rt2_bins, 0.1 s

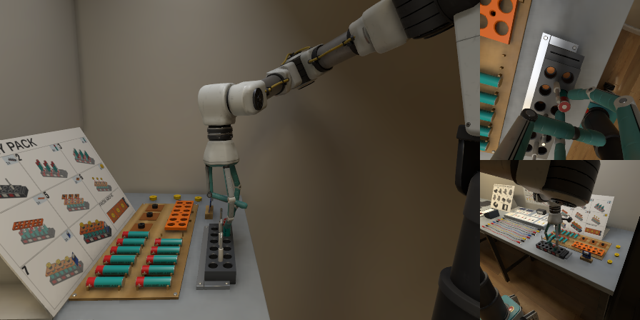R 389 -303 67, -8 3 -100, -98 20 9, 49, tips 0 53 154, 18 9 200, -17 10 200. Base. Camera 405 304 351, -8 -98 -21, -100 7 5

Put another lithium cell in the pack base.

0 131 128 142 128 129 129 183 128 128 128 128 128 128 128 128 128 128 128 128
